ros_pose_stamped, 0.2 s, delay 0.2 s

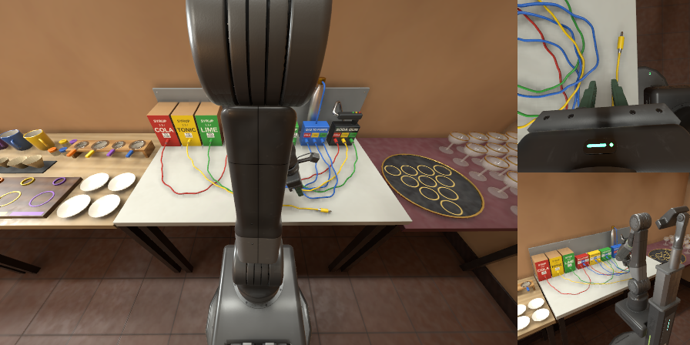R 323 -156 83, 1 -42 -91, -100 -2 0, 27. Base. Head 0 46. Camera -89 0 600, 70 0 -72, 0 -100 0
pose: {position: {x: 0.3230, y: -0.1564, z: 0.0833}, orientation: {x: 0.699, y: -0.682, z: 0.153, w: 0.150}}
gripper: {position: 0.0272}
base: {forward: 0.0000, left: 0.0000, turn_left: 0.000}
head: {pan: -0.003, tilt: 0.799}

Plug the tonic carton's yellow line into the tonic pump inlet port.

pose: {position: {x: 0.2827, y: -0.2235, z: 0.0737}, orientation: {x: 0.634, y: -0.743, z: 0.139, w: 0.164}}
base: {forward: -0.0002, left: -0.0001, turn_left: 0.000}
